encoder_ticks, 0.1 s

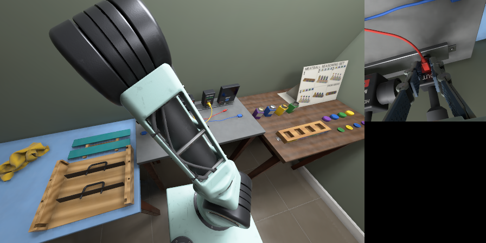R joints -58 31 -33 121 160 -1 -131, 541 211 78, 57 3 -82, -7 100 -1, 21. Torso joints 388. Camera -4 122 640, 63 -11 -77, -17 -99 0
1392,2399,1675,3430,3869,2036,558,21,388

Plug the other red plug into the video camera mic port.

1376,2385,1663,3441,3866,2030,561,21,388
